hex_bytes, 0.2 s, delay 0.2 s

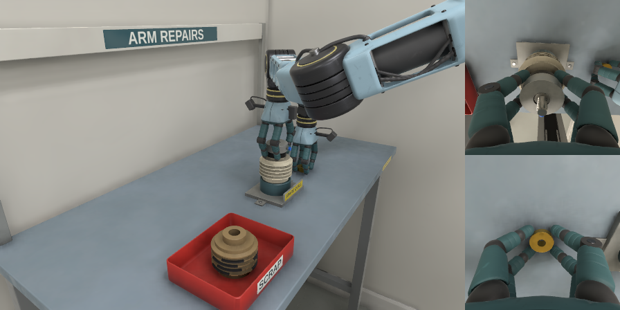R 216 421 955, 0 100 0, -51 0 -86, 23, tips 19 -20 131, 19 19 131, -19 19 131, -19 -19 131. L 112 315 821, 0 100 0, 55 0 83, 34, tips 19 24 131, 19 -26 131, -19 -28 131, -19 27 131. Base. Camera 438, 0 37 93, 100 1 0

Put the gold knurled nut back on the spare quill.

800800800800800800E408008198048008008008008008008007F37F38008008008008008006EC8008258008007CF7FE8007E97FD8008237FD800800800
